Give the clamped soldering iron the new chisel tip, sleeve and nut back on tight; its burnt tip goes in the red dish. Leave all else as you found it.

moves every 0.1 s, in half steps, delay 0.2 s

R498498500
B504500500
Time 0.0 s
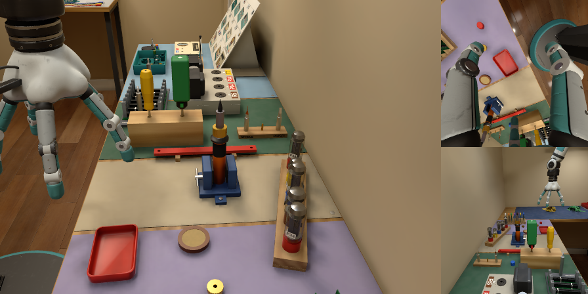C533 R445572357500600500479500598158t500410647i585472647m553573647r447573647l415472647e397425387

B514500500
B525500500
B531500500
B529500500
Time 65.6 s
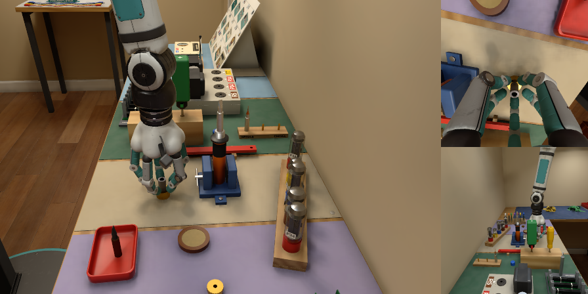C533 R471619398500600500421500561029t500477647i521493647m513518647r487518647l478493647e443459404

Rt500505500i494502500m497495500r504495500l505502500
Rt500505500i494502500m497495500r504495500l505502500
Rt500505500i494502499m497495500r504495499l505502500
Rt500505500i493502499m496495500r504495499l506502500
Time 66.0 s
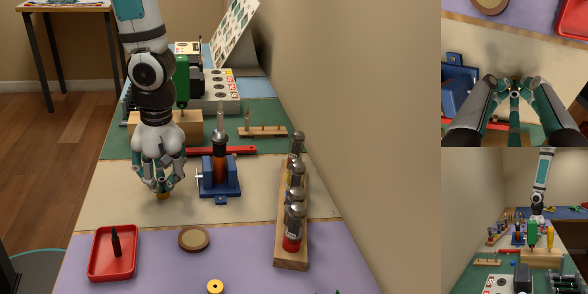C533 R471619398500600500421500561018t500483647i515495647m510514647r490513647l483495647e443459404

Rt500501499i496501498m498498499r503497498l502500499
Rt500505497i491503495m495493495r506492495l508502495
Rt500509494i486505491m492489491r509487491l513504491
Rt500511493i483506489m491487490r511485489l516505490
hold
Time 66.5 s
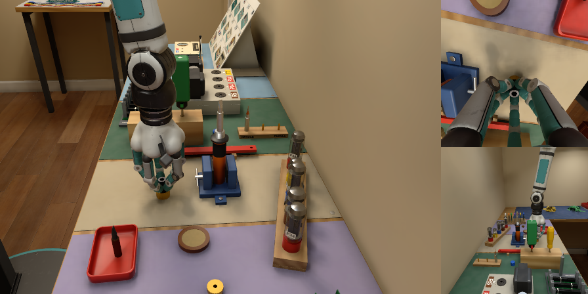C533 R471619398500600500421500561012t500485647i513496648m508511647r492511648l486495647e442459404

R500490500t500510494i484505490
R500474500r510486490
R498454500
R498434500
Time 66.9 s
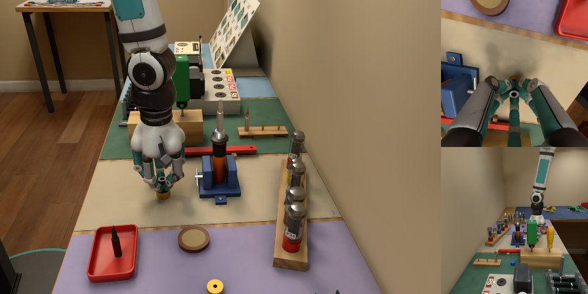C533 R471619398500600500421500561011t500486646i512496647m507510646r492511647l486496647e442458404

R498416500
R498402500
R498394500
R498392500500502500500
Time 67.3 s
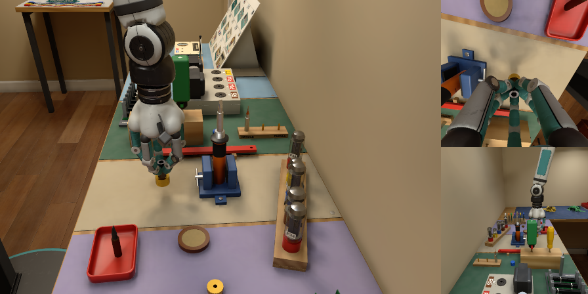C533 R471606398500600500421500561011t500486646i512496647m507510646r492511647l486496647e437447405

R500392500
R502392500500502500500
R510396503500504502500
R519400507
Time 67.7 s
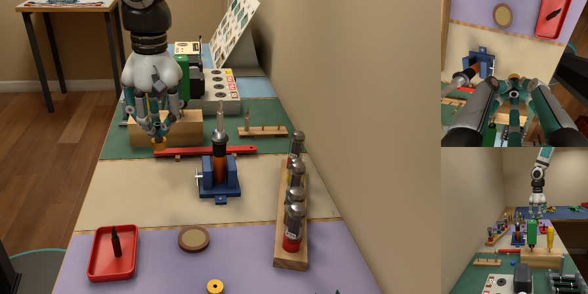C533 R471580399501600500422501562011t500486646i512496647m507510646r492511647l486496647e420427408

R535414511500504500500
R553434513
R570460520502504500500m492489492l516503491
R586482524
